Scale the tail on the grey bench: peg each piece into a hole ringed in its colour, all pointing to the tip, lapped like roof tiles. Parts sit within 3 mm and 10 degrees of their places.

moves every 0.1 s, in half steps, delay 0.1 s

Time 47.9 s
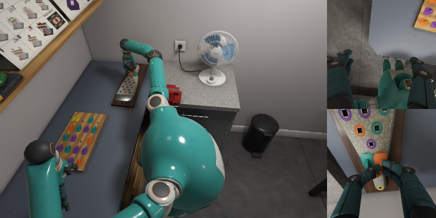C547 R437732570500599511403497524001t500491646i512509647m488509647e488667509 L414681324499600500498500600126t500575645i512426647m488426647e440658263

R500510500
R500508500
hold
hold
hold
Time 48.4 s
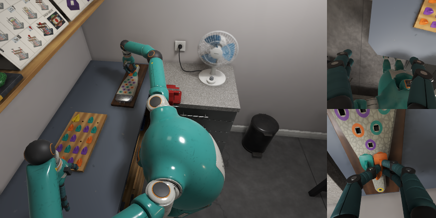C547 R437733570500599511403497524001t500491646i512508647m488509647e488667509 L414681324499600500498500600126t500575645i512426647m488426647e440658263

R500502500t500503499i500497499m500498499
R500500500t500501500i500499500m500499500
Rt500498500i500502500m500502500
Rt500497500i500503500m500503500
Rt500496500i500504500m500504500
Rt500495500i500506500m500505500
hold
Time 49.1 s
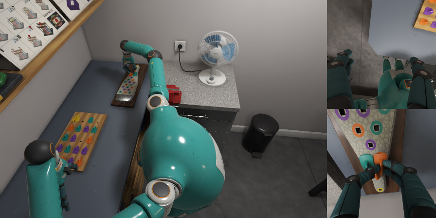C547 R437733570500599511403497524009t500486646i512513647m488513647e488667509 L414681324499600500498500600126t500575645i512426647m488426647e440658263

Ri500503499
R500496500t500499499
R500488500
R498480494
